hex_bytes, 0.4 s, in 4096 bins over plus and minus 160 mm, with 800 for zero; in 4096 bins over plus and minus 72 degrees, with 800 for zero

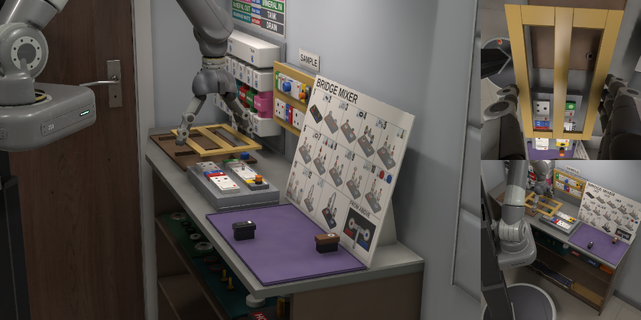R -69 531 1916, 0 100 1, 93 0 36, 152, tips 0 -92 176, 30 88 179, 0 87 178, -30 88 178. Base. Camera 633, 0 30 95, 100 0 0

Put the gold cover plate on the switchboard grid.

3387A28058037F381213480080080080080C7FB800800800800800800800800800
